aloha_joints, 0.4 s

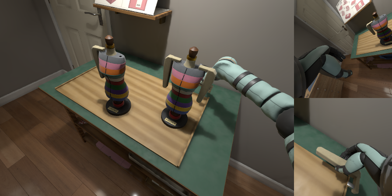R joints 65 63 -44 61 71 -64 84, 707 -455 104, 23 24 -94, 72 -70 0, 22, tips 13 21 104, 18 55 105, 4 57 105. L joints 85 114 -25 110 137 -99 58, 421 366 472, 18 -2 -98, -98 9 -18, 40, tips 13 -14 105, 17 -67 106, 3 -67 105. Torso joints 177. Base. Head -13 31. Camera 192 -20 537, 70 -19 -69, -21 -98 5
[1.477, 1.987, -0.443, 1.914, 2.399, -1.726, 1.004, 0.50, 0.013, -0.014, 0.105, 0.017, -0.067, 0.106, 0.003, -0.067, 0.105, 1.137, 1.099, -0.768, 1.067, 1.244, -1.120, 1.467, 0.28, 0.013, 0.021, 0.104, 0.018, 0.055, 0.105, 0.004, 0.057, 0.105, 0.177, 0.000, 0.000, 0.000, -0.219, 0.549]

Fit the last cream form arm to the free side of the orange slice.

[1.477, 1.986, -0.443, 1.913, 2.399, -1.726, 1.004, 0.53, 0.013, -0.012, 0.104, 0.018, -0.066, 0.105, 0.003, -0.067, 0.105, 1.266, 1.276, -0.717, 1.182, 1.581, -1.369, 1.191, 0.09, 0.014, 0.037, 0.100, 0.018, 0.045, 0.102, 0.004, 0.050, 0.103, 0.176, 0.000, 0.000, 0.000, -0.219, 0.549]
